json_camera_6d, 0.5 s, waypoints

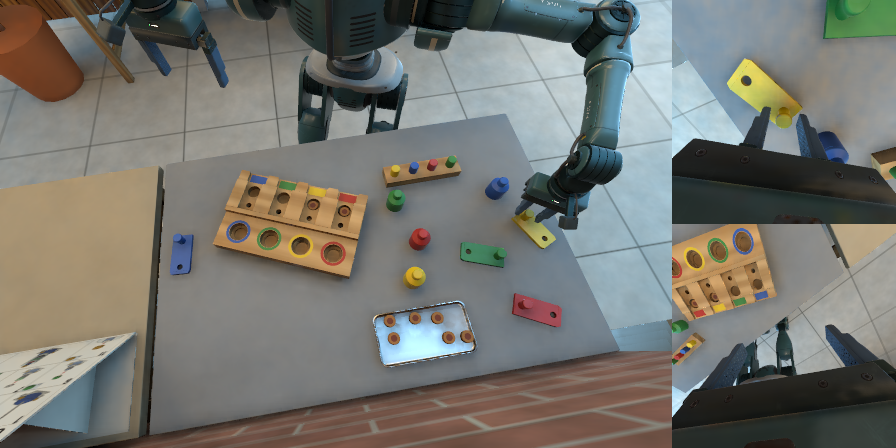R -267 -281 574, 3 39 92, -96 -24 13, 110. L 471 -25 749, 2 39 92, -90 -40 19, 37. Base. Camera 728, -3 -39 -92
{"right": {"position": [-0.267, -0.281, 0.574], "rotation": [-0.275, 0.889, -0.366, -0.961, -0.243, 0.131], "gripper": 0.110}, "left": {"position": [0.471, -0.025, 0.749], "rotation": [-0.445, 0.828, -0.343, -0.896, -0.402, 0.191], "gripper": 0.037}, "base": [0.000, 0.000, 0.000]}

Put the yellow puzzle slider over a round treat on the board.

{"right": {"position": [-0.267, -0.281, 0.574], "rotation": [-0.275, 0.889, -0.366, -0.961, -0.243, 0.132], "gripper": 0.110}, "left": {"position": [0.471, -0.025, 0.753], "rotation": [-0.445, 0.827, -0.344, -0.895, -0.402, 0.191], "gripper": 0.012}, "base": [0.000, 0.000, 0.000]}
